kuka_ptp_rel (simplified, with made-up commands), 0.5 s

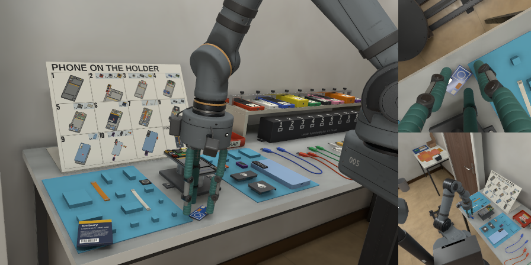R joints -28 77 36 123 -3 23 4, 411 -160 31, 2 0 -100, 88 48 2, 42. Torso joints 744. Base. Camera 647 439 390, -34 -89 -30, -94 32 10

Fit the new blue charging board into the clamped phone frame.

PTP_REL {A1 0.55, A2 -1.20, A3 0.06, A4 -0.14, A5 -0.35, A6 0.41, A7 -7.15}
